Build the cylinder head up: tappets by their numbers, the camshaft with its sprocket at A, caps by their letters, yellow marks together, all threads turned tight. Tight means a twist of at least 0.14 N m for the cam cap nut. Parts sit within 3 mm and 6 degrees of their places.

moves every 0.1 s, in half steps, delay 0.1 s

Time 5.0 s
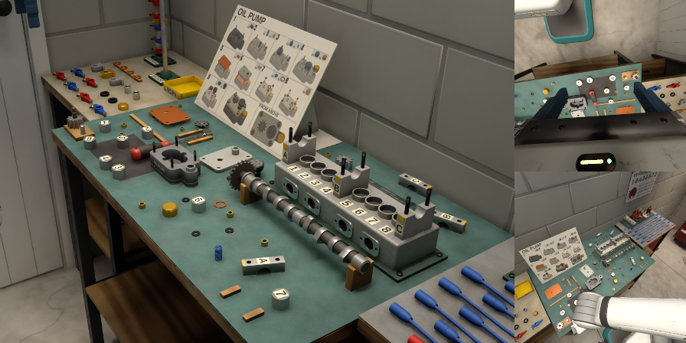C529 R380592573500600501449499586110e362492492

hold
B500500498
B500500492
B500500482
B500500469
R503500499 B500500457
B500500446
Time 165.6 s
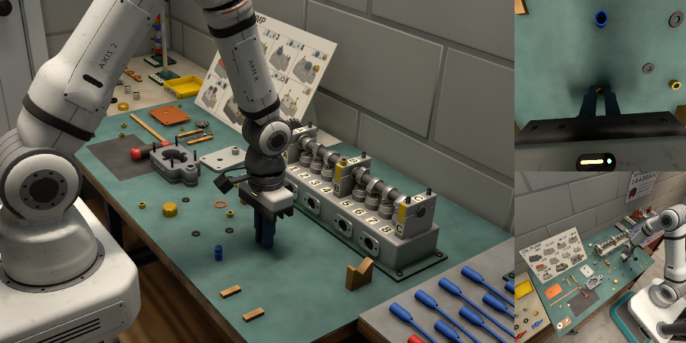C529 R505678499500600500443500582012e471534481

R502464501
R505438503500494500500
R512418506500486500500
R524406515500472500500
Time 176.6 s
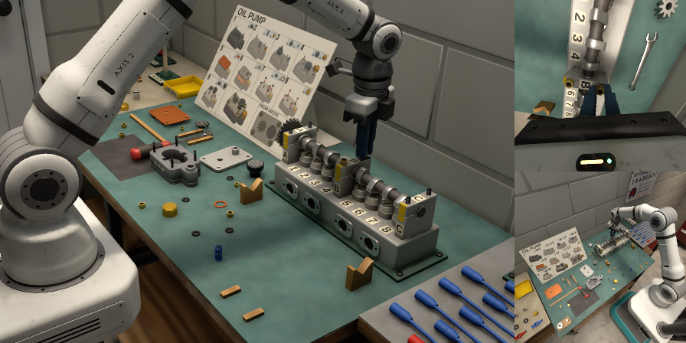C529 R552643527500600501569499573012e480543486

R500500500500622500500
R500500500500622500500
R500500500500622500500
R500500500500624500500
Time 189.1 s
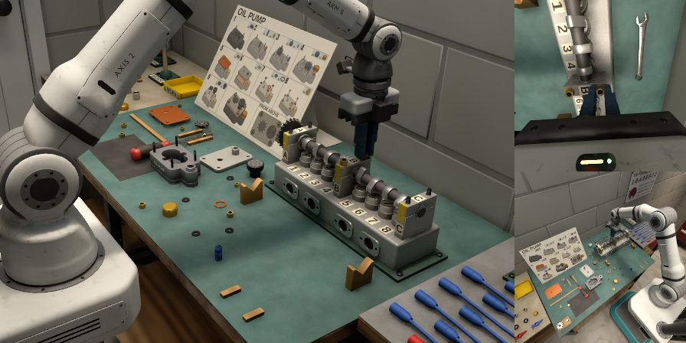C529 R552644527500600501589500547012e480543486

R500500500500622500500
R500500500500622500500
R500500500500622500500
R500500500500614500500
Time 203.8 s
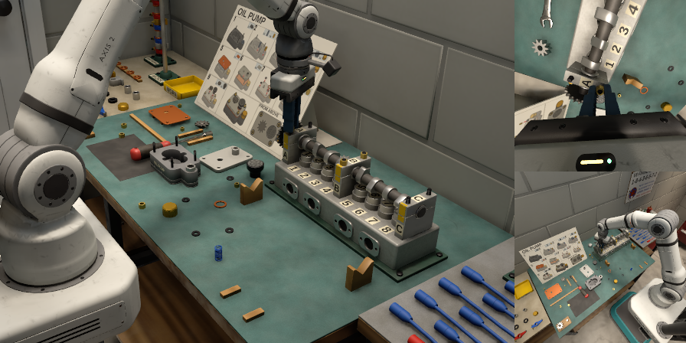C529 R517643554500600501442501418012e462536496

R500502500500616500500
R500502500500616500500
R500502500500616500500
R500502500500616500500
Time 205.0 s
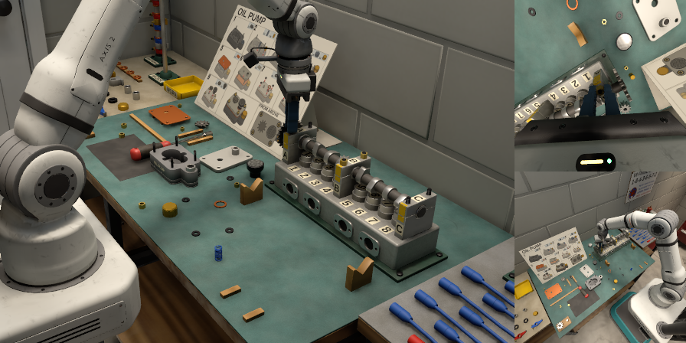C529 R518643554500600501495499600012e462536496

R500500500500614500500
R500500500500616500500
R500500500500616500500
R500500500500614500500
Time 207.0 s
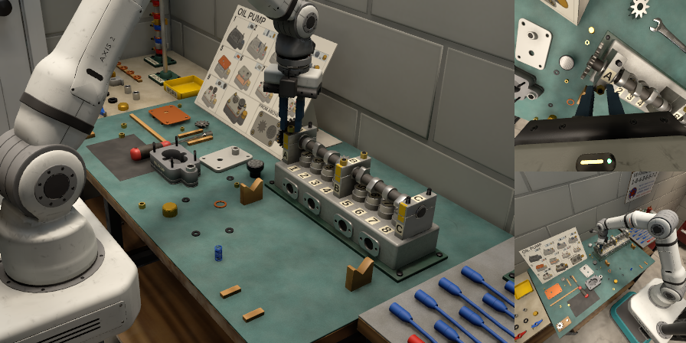C529 R517643554500600500598500479020e462536497

R500500500499378502500
R498500499499378502500
R500500500501378503500
R500500500502378501500
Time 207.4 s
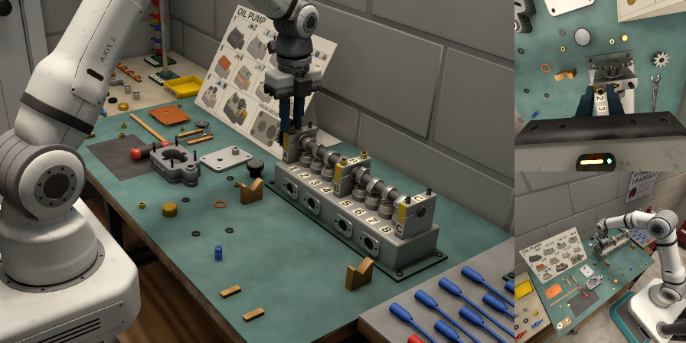C529 R517643554500600500585501552020e462536497

R500500500500378500500
R500500500500378500500
R500500500499378502500
R501500498500378500500
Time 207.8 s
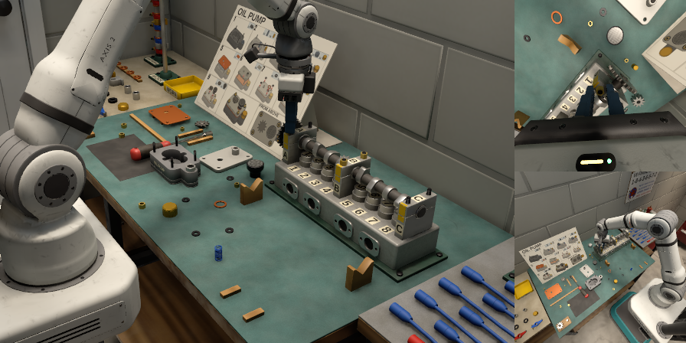C529 R517643554500600500504500600020e462536497

R500500500500378500500
R500498500500378500500
R500500500500378500500
R500500500500378500500
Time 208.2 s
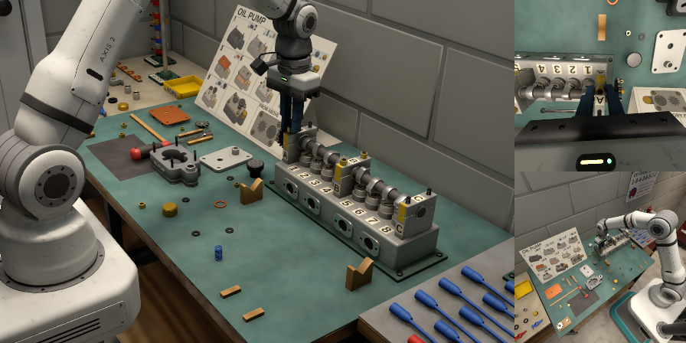C529 R518643554500600500426500567020e462536497

R500500500500378500500
R500500500500378500500
R500500500500378500500
R498498499500378500500
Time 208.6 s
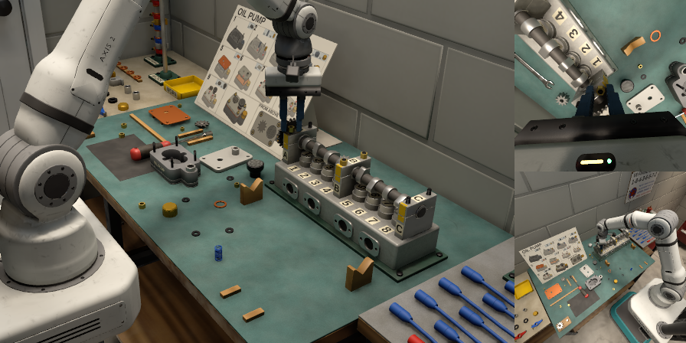C529 R518643554501600501401501487020e462536497

R500498500500378500500
R500500500500378500500
R500500500500378500500
R498500499500378500500
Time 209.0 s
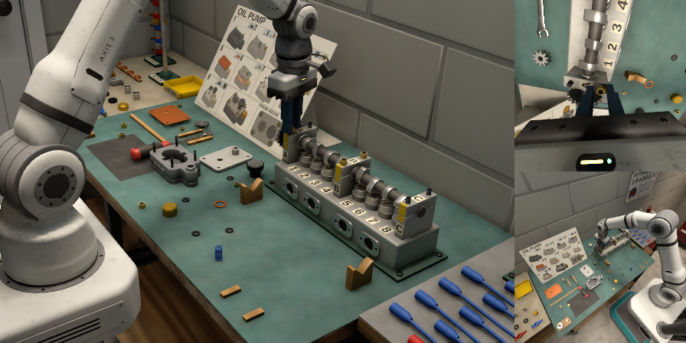C529 R518643554501600501446501416020e462536496

R498500499500404500486
R500500500500450500500
hold
hold
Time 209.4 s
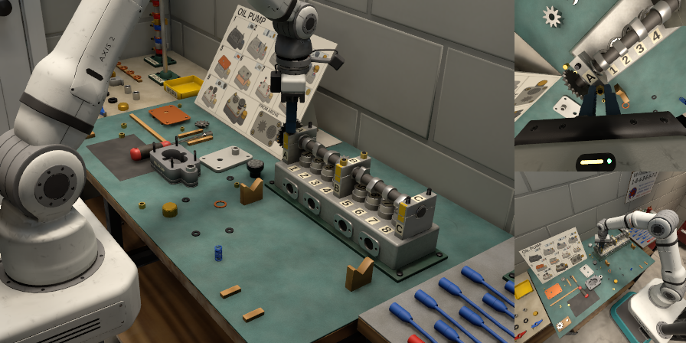C529 R517643554500600501498501400013e462536496

R500500500500526500500
R500500500500572500500
R500500500500608500500
R500500500500620500500
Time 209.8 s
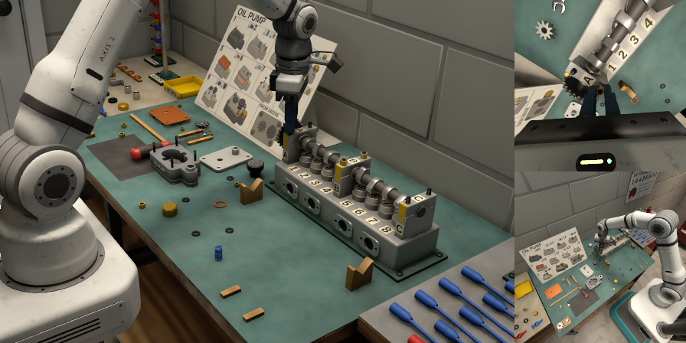C529 R517643554500600501466501406012e462536496

R500500500499622502500
R500500500499622502500
R500500500500622500500
R500500500500622500500
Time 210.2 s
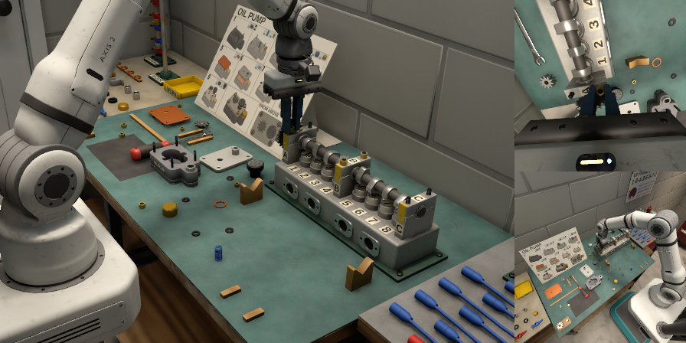C529 R517643554500600501406500465012e462536497

R500500500500622500500
R500500500500622500500
R500500500502622501500
R500500500502622501500
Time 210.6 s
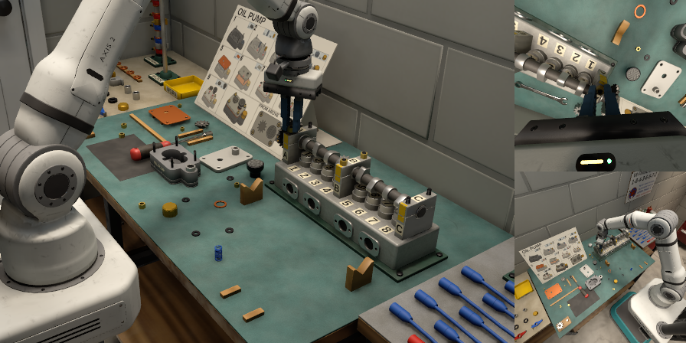C529 R518643554500600501413500549012e462536497

R498500499500622500500
R498500499500622500500
R498500499502622501500
R498500499502622501500
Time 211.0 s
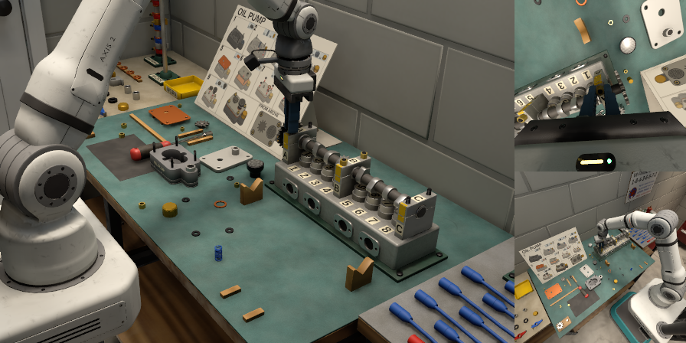C529 R518643554500600501482499598012e462536497

R498500499500622500500
R500500500499622502500
R499500502502622501500
R499500502502622501500
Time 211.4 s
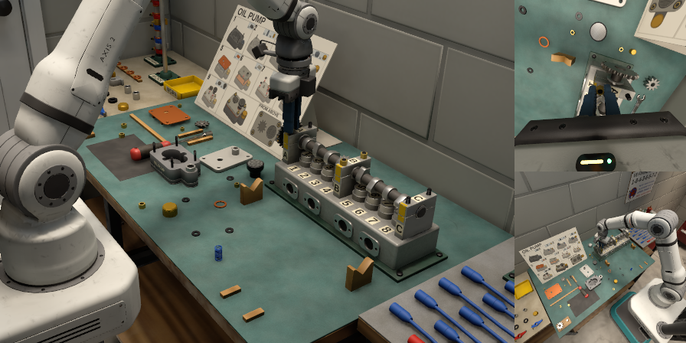C529 R518644554500600501563500577012e462536497

R499500502500622500500
R499500502500622500500
R499500502500622500500
R499500502502622501500
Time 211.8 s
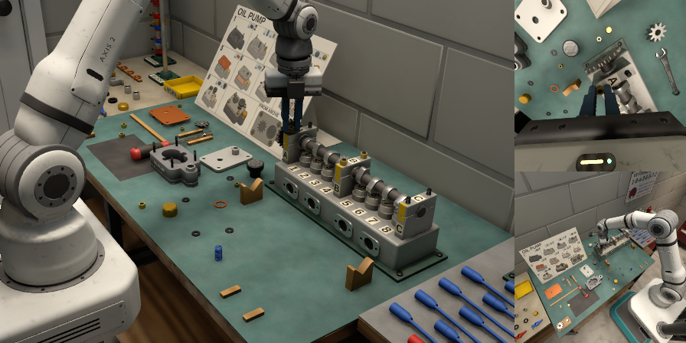C529 R517644554500600501600500501012e462536497

R499500502502596501500
R499500502500550500500
hold
R500500500500502500500
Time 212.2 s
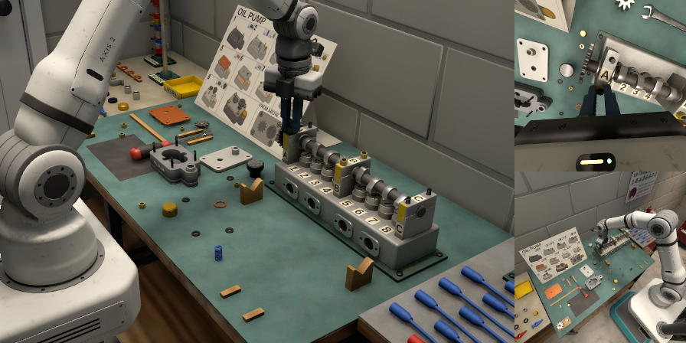C529 R517644554500600501586500449012e462536497

hold
hold
R500500500500500500510
R500500500500500500508
hold
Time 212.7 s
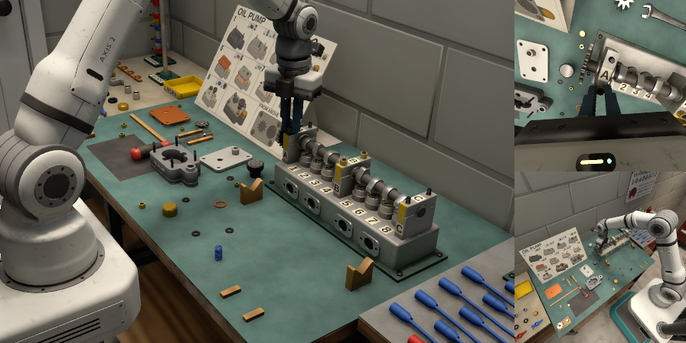C529 R517644554500600501586500448018e462536497

hold
R500498500500474500500
R500498500500426500500
R500500500500392500500
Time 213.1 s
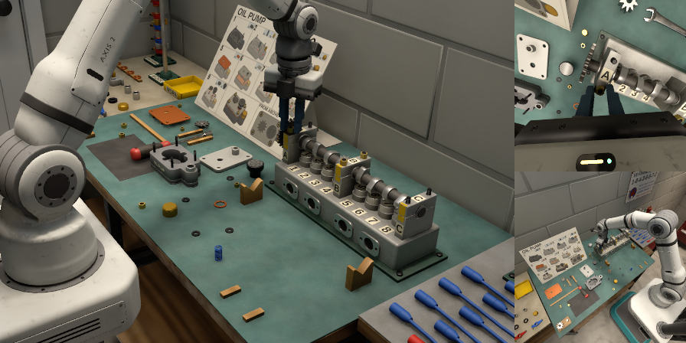C529 R517644554500600501592500460020e462536497

R500500500502380501500
R500500500501378503500
R500498500499378502500
R500500500500378500500
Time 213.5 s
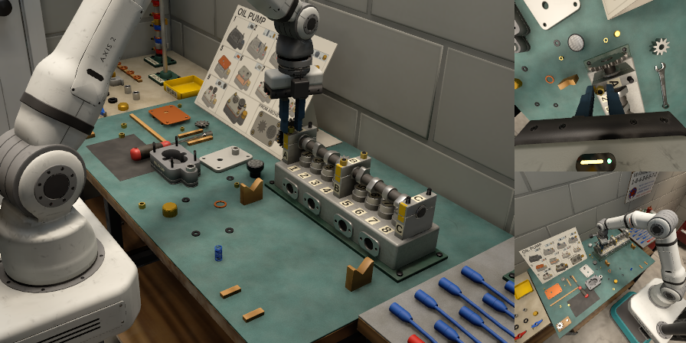C529 R517644554499600501590501543020e462536497

R500500500500378500500
R498500499500378500500
R500500500500378500500
R500498500500378500500
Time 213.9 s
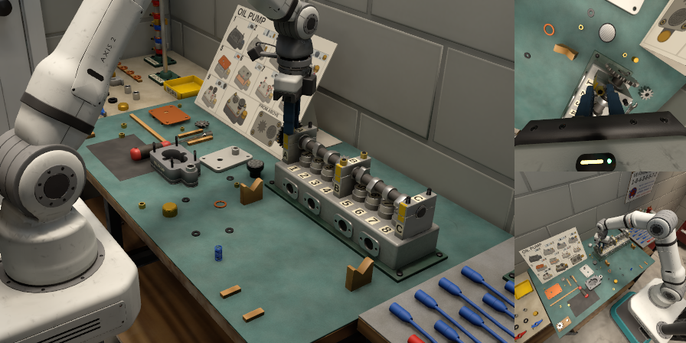C529 R517644554499600500525500597020e462536497

R501498498500378500500
R500500500499378502500
R500500500499378502500
R500500500500378500500
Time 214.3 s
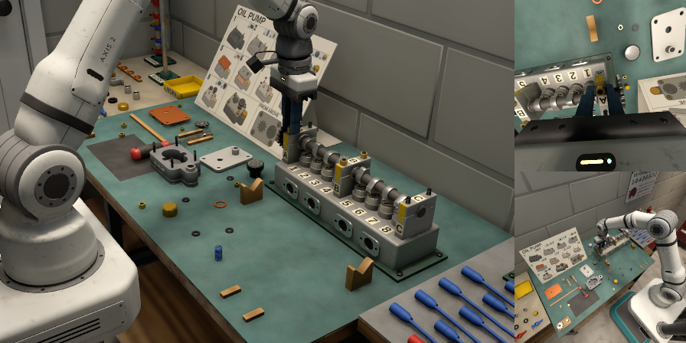C529 R517644554500600499442500582020e462536497

R500498500500378500500
R500498500500378500500
R500500500500378500500
R500500500500378500500
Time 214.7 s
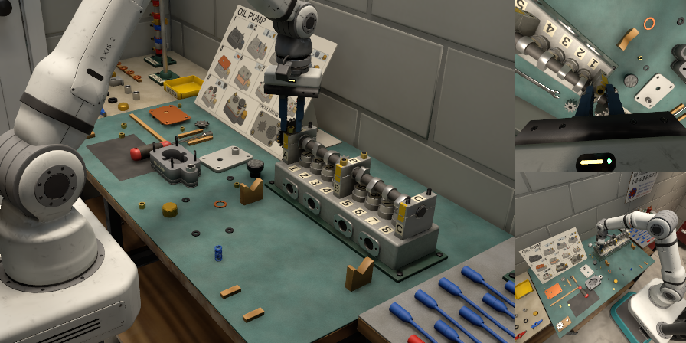C529 R518643554501600500400501508020e462536497

R498500499500378500500
R500500500500378500500
R500500500500378500500
R500500500499378502500
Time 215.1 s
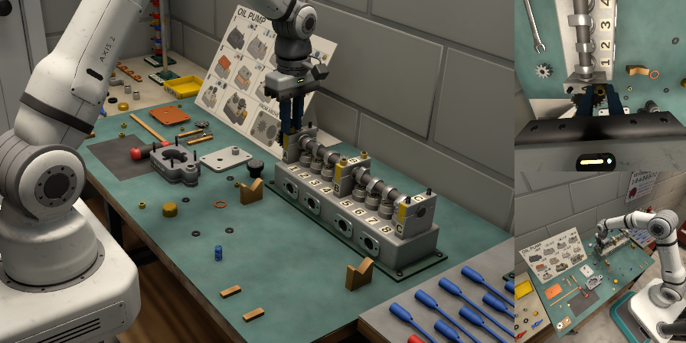C529 R517644554501600500422501437020e462536497

R498500499499376502500
R500500500502402501486
R500498500502450501500
hold
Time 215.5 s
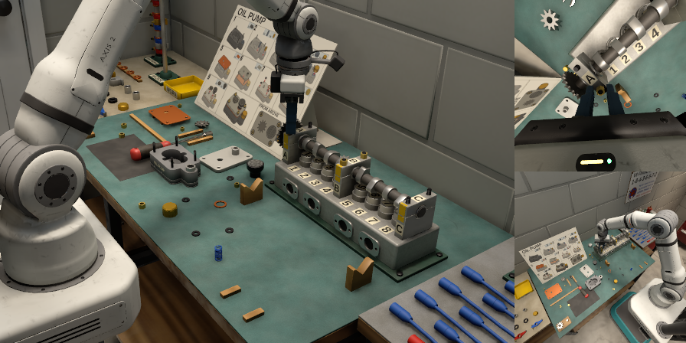C529 R518644554500600501497501400020e462536497

hold
hold
hold
hold
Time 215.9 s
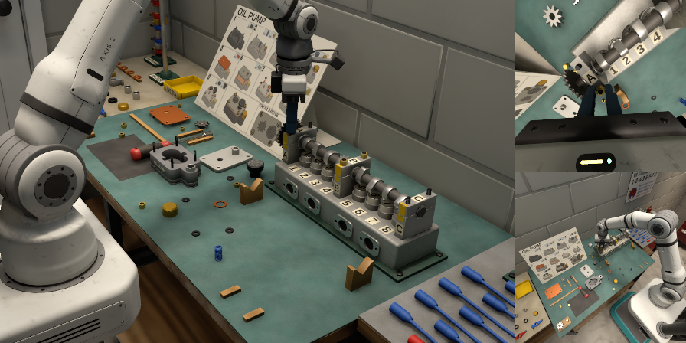C529 R518643554500600501499501400013e462536497

hold
R500500500500526500500
R500500500500572500500
R500500500500608500500
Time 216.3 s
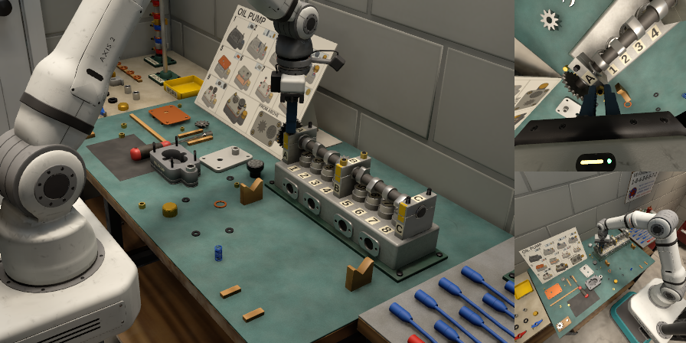C529 R518643554500600501486501401012e462536497

R500500500500620500500
R500500500500622500500
R500500500500622500500
R500500500500622500500
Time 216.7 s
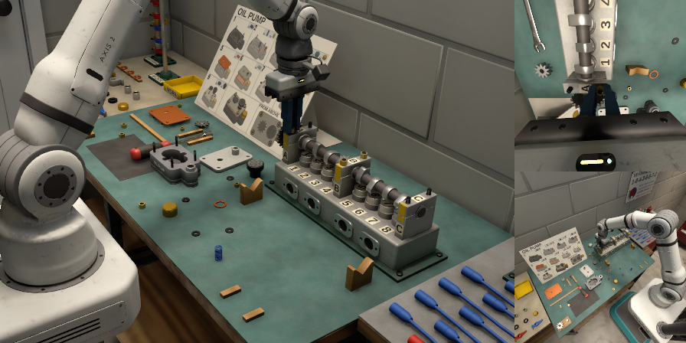C529 R517643554500600501416501445012e462536496

R500500500500622500500
R500500500500622500500
R500500500500622500500
R500500500502622501500
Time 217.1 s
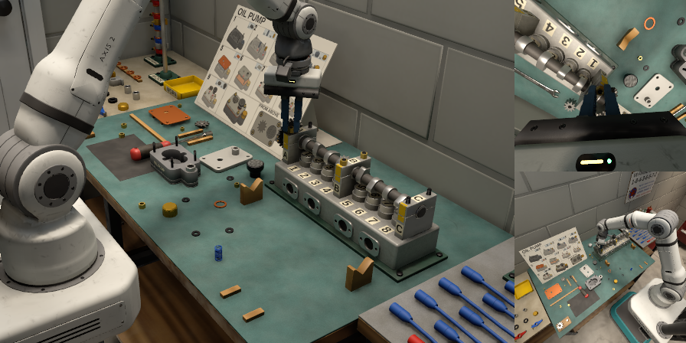C529 R517644554500600501404500529012e462536497

R500500500502622501500
R500500500500622500500
R500500500499622502500
R500500500502622501500
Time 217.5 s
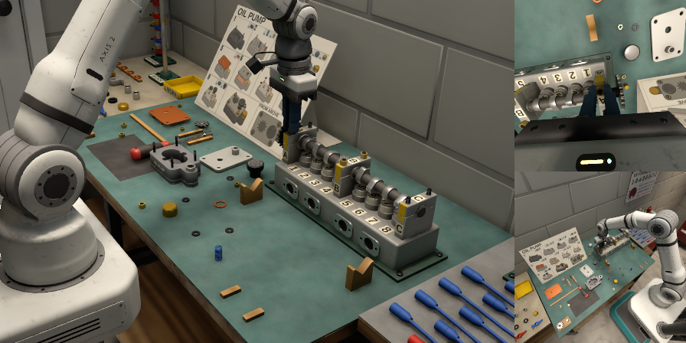C529 R517644554500600501460500592012e462536497

R500500500502622501500
R500500500500622500500
R500500500500622500500
R500500500500622500500
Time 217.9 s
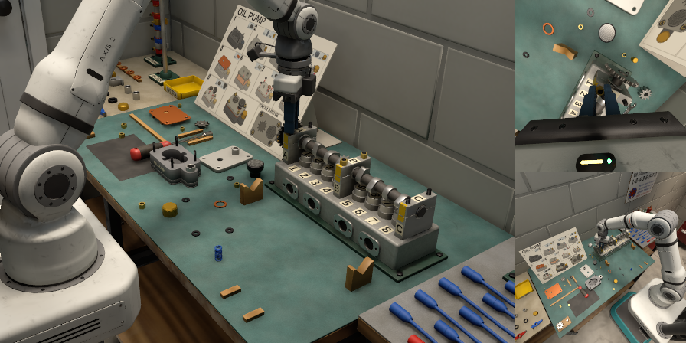C529 R517644554500600501545499589012e462536497

R500500500500624500500
R500500500500622500500
R500500500500622500500
R500500500500622500500
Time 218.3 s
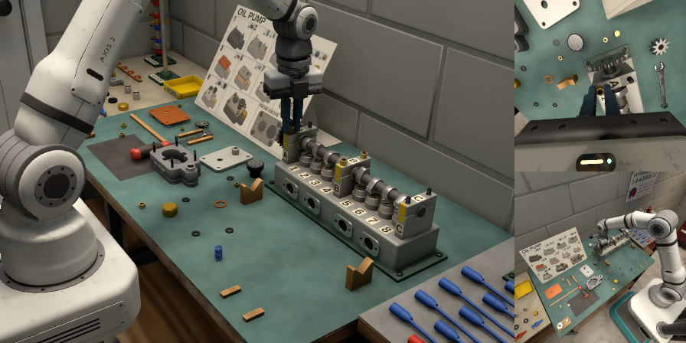C529 R517644554500600501597500523012e462536497

R500500500502622501500
R500500500502596501500
R500500500500550500500
hold
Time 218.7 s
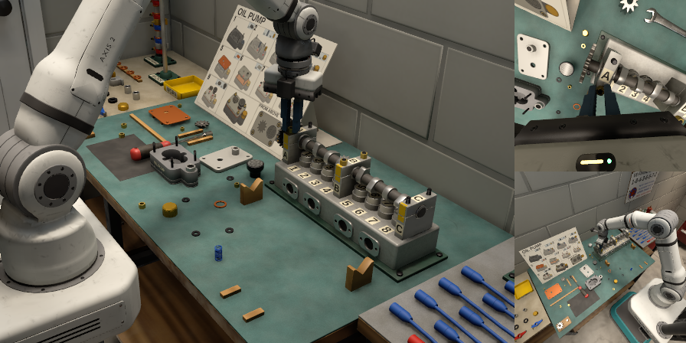C529 R517644554500600501587501451012e462536497

R500500500500502500500
hold
R500500500500500500510
R500500500500500500508
hold
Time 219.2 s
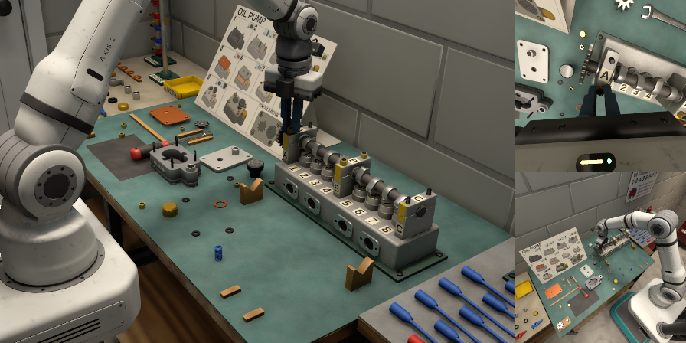C529 R517644554500600501586500449014e462536497

hold
R500500500500474500500
R500500500500426500500
R498500499500392500500
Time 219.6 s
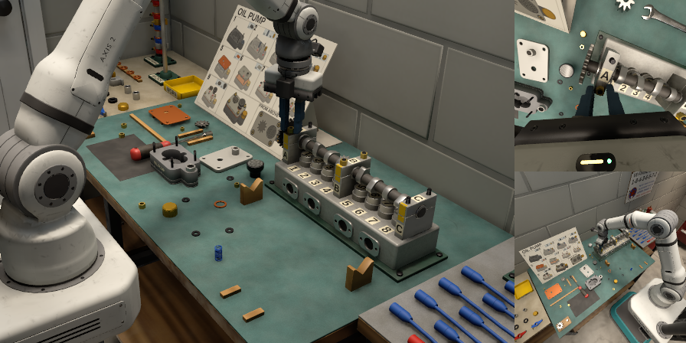C529 R518644554500600501589500454020e462536497

R498498499500380500500
R500498500499378502500
R500500500499378502500
R500502500499378502500
